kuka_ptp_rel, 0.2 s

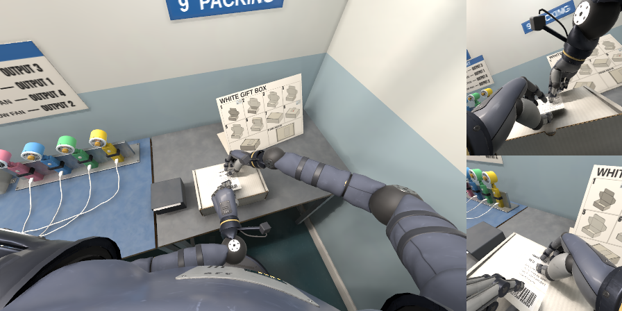R joints 49 21 -84 82 67 -28 29, 473 90 903, -32 45 -83, 81 59 1, 2, tips 16 34 125, 16 58 125, 6 43 75, -10 41 66, -22 40 59. L joints -4 16 -65 101 -78 -83 112, 395 63 918, 72 4 -69, -60 -46 -66, 13, tips 13 -26 124, 16 -64 125, 7 -44 72, -10 -41 64, -22 -39 58. Torso joints 850. Base. Head 9 56. Camera 120 11 1549, 55 9 -83, 16 -99 0

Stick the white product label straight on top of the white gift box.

R: PTP_REL {A1 0.10, A2 -0.27, A3 -0.05, A4 -0.54, A5 0.56, A6 0.02, A7 -0.48}
R: GRIP(5.0)
R: SET_index({index_x -0.2, index_y 1.0, index_z 0.3})
L: PTP_REL {A1 -0.21, A2 0.03, A3 -0.04, A4 0.25, A5 -0.06, A6 -0.08, A7 -0.12}
L: GRIP(14.0)
L: SET_thumb({thumb_x 0.5, thumb_y -1.5, thumb_z 0.0})
L: SET_middle({middle_x 0.0, middle_y -0.1, middle_z 1.0})
L: SET_ring({ring_x 0.0, ring_y 0.7, ring_z 1.0})
